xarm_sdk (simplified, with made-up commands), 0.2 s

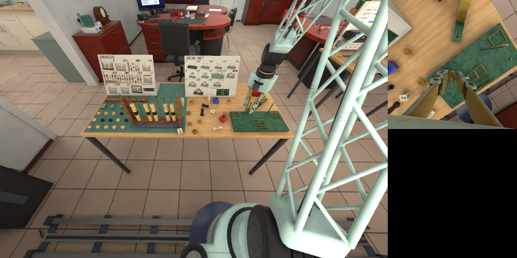R 707 -155 850, 0 0 -100, -70 -72 0, 29. Base. Camera 55 211 1447, 62 1 -79, 1 -100 0
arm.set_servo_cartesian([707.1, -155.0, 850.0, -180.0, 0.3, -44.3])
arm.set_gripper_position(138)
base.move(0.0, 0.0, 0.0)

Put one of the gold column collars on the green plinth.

arm.set_servo_cartesian([707.5, -155.0, 823.1, -179.8, -0.1, -44.3])
arm.set_gripper_position(102)
base.move(0.0, -0.1, 0.0)
